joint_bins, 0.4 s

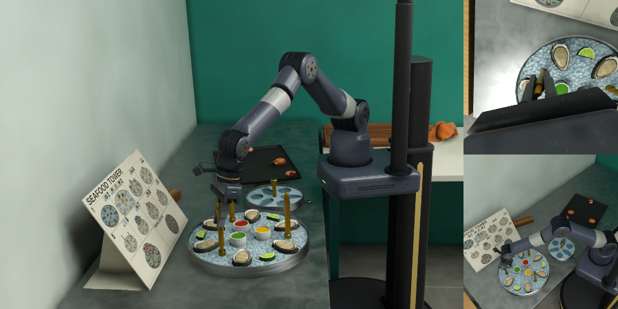R joints -42 60 53 -8 53 29, 560 423 135, 26 8 -96, 30 -95 0, 15. Torso joints 543. Base. Camera 587 1719 761, -6 -95 -32, -99 8 -7

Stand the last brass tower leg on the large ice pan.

128 133 128 127 123 129 19 128 128 128 128
